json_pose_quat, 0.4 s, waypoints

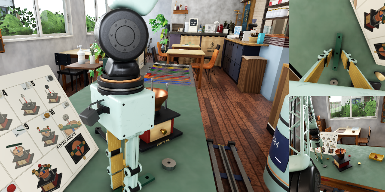R 611 322 25, -1 0 -100, 75 -67 0, 43. Camera 503 674 380, 17 -93 -34, -98 -19 2
{"arm": {"position": [0.611, 0.322, 0.025], "rotation": [0.001, -0.913, -0.409, 0.003], "gripper": 0.043}}

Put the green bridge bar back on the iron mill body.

{"arm": {"position": [0.612, 0.322, 0.026], "rotation": [0.001, -0.913, -0.409, 0.001], "gripper": 0.003}}
